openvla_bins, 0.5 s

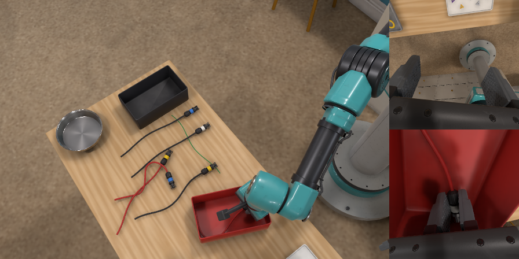R 155 216 1063, -8 36 93, -59 -77 24, 16. L 399 270 702, 5 45 89, -31 -84 44, 94. Camera 1084, -5 -45 -89

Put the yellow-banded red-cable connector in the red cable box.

128 127 125 128 128 128 82 128 128 128 128 128 128 255
